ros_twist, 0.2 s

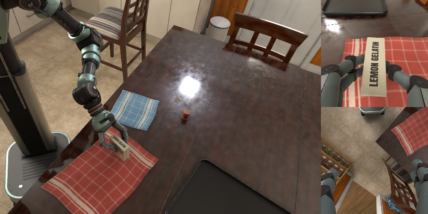R 623 10 1387, 0 0 -100, 0 100 0, 126, tips 0 -75 146, 12 74 147, -12 74 147. L 482 440 994, 68 36 -64, 47 -88 0, 25, tips 0 21 145, 12 -21 146, -12 -20 147. Camera 989 332 1812, -59 30 -75, 34 93 11

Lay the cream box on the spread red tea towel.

right_twist: {linear: {x: 0.000, y: 0.000, z: 0.000}, angular: {x: 0.00, y: 0.00, z: 0.00}}
right_gripper: {position: 0.126}
right_thumb: {thumb_x: 0.000, thumb_y: 0.000, thumb_z: 0.000}
right_index: {index_x: 0.000, index_y: 0.000, index_z: 0.000}
right_middle: {middle_x: 0.000, middle_y: 0.000, middle_z: 0.000}
left_twist: {linear: {x: 0.000, y: -0.014, z: -0.054}, angular: {x: -0.01, y: 0.00, z: -0.04}}
left_gripper: {position: 0.010}
left_thumb: {thumb_x: 0.000, thumb_y: 0.000, thumb_z: 0.000}
left_index: {index_x: 0.000, index_y: 0.000, index_z: 0.000}
left_middle: {middle_x: 0.000, middle_y: 0.000, middle_z: 0.000}
